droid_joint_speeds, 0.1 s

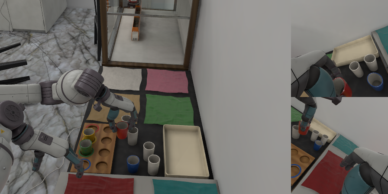R joints 136 37 -81 126 68 -96 87, 636 -10 187, 0 0 -100, 100 0 0, 119, tips 21 -14 152, 30 130 154, 6 130 155. L joints 101 38 -41 105 37 -111 59, 825 245 156, 1 0 -100, -91 -42 -1, 42, tips 21 -25 153, 30 -87 155, 6 -87 155. Torso joints 285. Base. Camera 903 -613 927, 1 81 -58, 100 3 5

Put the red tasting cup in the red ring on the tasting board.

[-0.01, 0.02, 0.00, 0.00, -0.01, 0.02, -0.01, 0.00, 0.000, 0.000, 0.000, 0.000, 0.000, 0.000, 0.000, 0.000, 0.000, -0.21, 0.48, 0.19, 0.40, 0.48, 0.34, -0.39, 0.77, 0.000, 0.000, 0.000, 0.000, 0.000, 0.000, 0.000, 0.000, 0.000, 0.002, 0.000, 0.000, 0.00]
